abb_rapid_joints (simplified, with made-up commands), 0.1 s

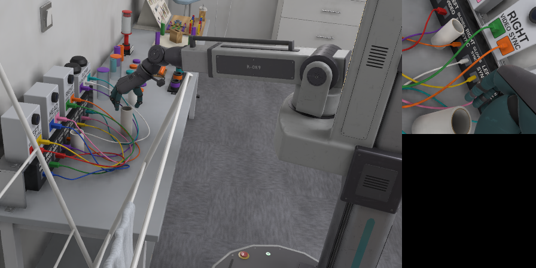R joints 9 80 84 24 -48 -62, 702 -42 122, 13 -20 -97, 79 62 -2, 59, tips 15 10 122, 21 84 123, 4 83 123, -12 82 120, -28 83 106. Torso joints 701. Base. Camera 51 1366 874, 22 -85 -48, -95 -30 10
MoveAbsJ [8.6,79.8,83.6,23.5,-48.2,-62.1], v10, fine, tool0;
g_MoveTo 58.6;
Set_thumb [15.4,9.7,122.1];
Set_index [21.2,83.6,123.0];
Set_middle [4.4,83.1,122.8];
Set_ring [-12.1,81.6,119.7];
Set_little [-27.6,83.2,106.0];
Set_torso [701.5];
Set_base [0.0,0.0,0.0];

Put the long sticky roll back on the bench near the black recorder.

MoveAbsJ [9.3,82.5,75.3,23.1,-51.0,-61.6], v400, fine, tool0;
g_MoveTo 60.6;
Set_thumb [15.4,8.9,122.0];
Set_index [21.2,84.4,123.0];
Set_middle [4.5,84.0,122.7];
Set_ring [-12.1,85.3,119.7];
Set_little [-27.6,86.2,105.6];
Set_base [0.1,0.0,0.0];
